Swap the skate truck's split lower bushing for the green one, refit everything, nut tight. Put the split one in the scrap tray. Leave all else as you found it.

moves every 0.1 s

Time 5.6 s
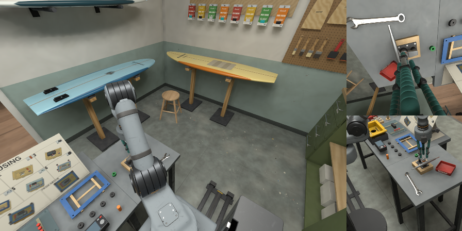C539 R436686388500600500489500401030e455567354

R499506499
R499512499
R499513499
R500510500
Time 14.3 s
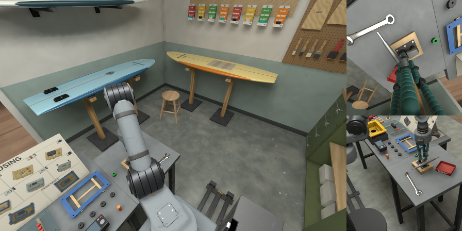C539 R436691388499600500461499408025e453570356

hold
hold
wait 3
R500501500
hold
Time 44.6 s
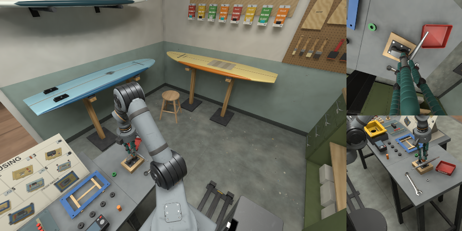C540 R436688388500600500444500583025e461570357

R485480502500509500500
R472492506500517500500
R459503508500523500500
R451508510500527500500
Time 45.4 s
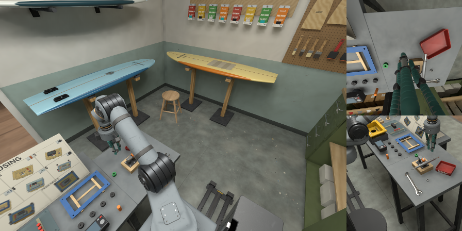C539 R408694393502600499499501600025e440585359

R495547502
R499541501
R500529501
R500517501501500501500
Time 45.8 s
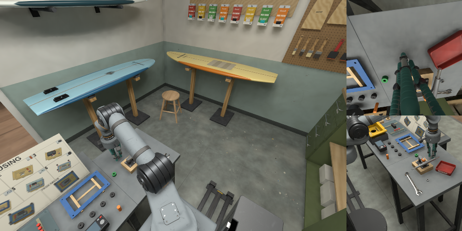C540 R406711393501600499502501600025e436597363

R501508501
R502503500
R501501500
hold
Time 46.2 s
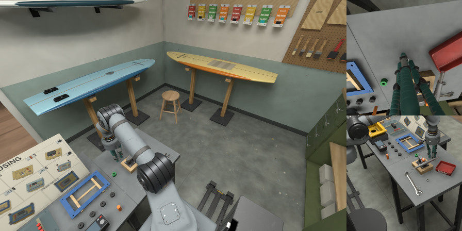C539 R406713393500600500502500600025e436598363

hold
R500501500500500500540
R500500500500500500540
R500499500500500500540
R500497500500500500540
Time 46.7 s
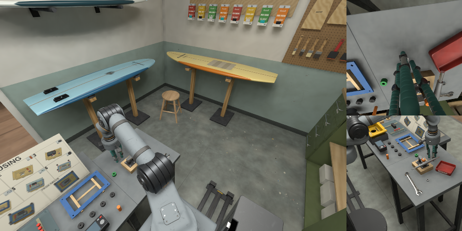C540 R406713393500600500502500600038e436598363

R500491500500500500540
R500483500500500500540
R500469500500500500540
R502457499500501500540
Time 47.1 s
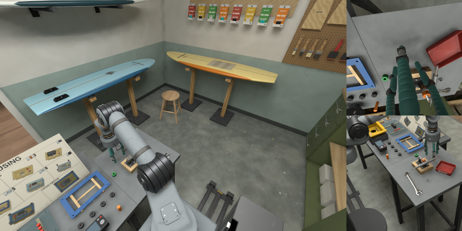C540 R406705393500600500502500600074e437592361

R510453498500505500540
R521457496499512500540
R535468495499520500536
R546480494499526499500
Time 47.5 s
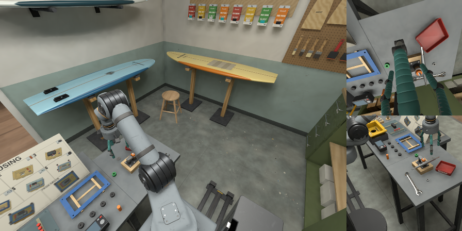C539 R415687392499600501519499598110e447577357

R551487493499528499500
R548492494499527499500
R536502495499521499500
R522512497499513499500
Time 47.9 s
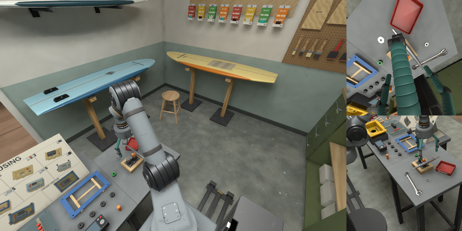C539 R434684390499600501554500584128e458568356

R510517499499506499500
R503517499
R501510499500500500500
R500503500
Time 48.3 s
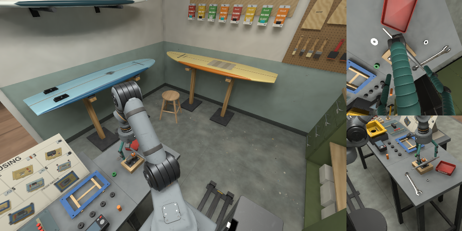C540 R437691389500600500559500581128e459571359

hold
hold
R500504500
R500508500
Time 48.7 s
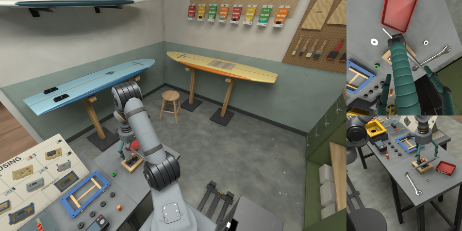C539 R437691389500600500559500581128e458571359

R500514500
R500517500
R500515500
R500509500
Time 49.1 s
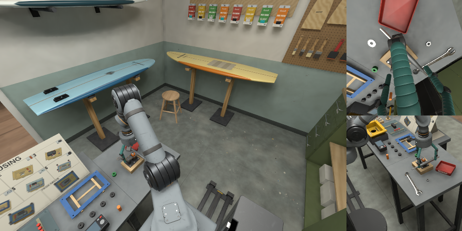C540 R437697389500600500559500581128e456575362

R500504500
hold
hold
hold
R500500500500500500467
